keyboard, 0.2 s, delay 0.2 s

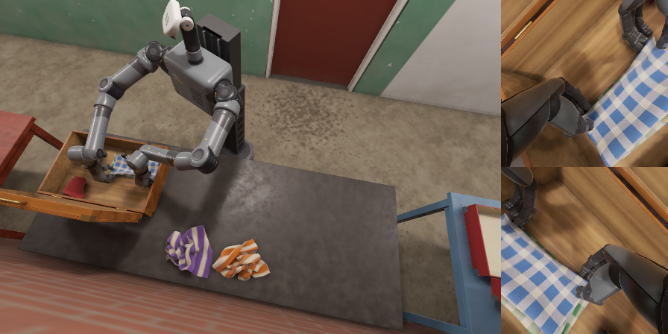R -710 1191 465, 9 88 46, 2 46 -89, 19, tips 17 29 123, 25 64 125, 6 65 124, -14 65 121. L -517 1191 446, 8 88 47, 32 -47 83, 19, tips 17 -29 124, 25 -65 125, 6 -64 124, -14 -64 121. Base. Camera 1999, 2 92 39, 100 -3 0

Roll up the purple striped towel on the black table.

R> a1 s7 k4 j1 x1 L> a1 r1 s7 k5 j1 x1
